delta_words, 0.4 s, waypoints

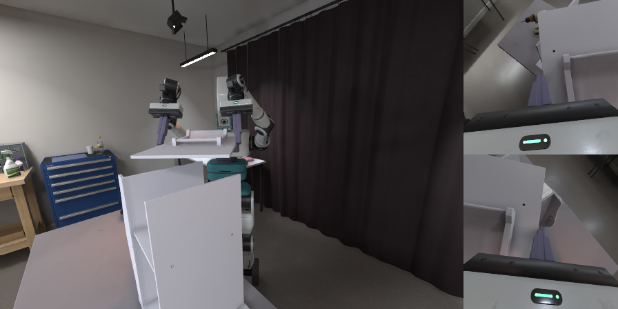R -289 112 764, -11 87 -48, -99 -5 13, 0. L 21 111 730, 1 87 -49, -100 5 7, 0. Base. Camera 703, -1 22 98, 100 3 0

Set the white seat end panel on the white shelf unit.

R right 24 up 4 away 1 tipnear 1 ccw 3 tipright 3 L left 22 up 5 away 5 cw 3 tipleft 3 B515500500
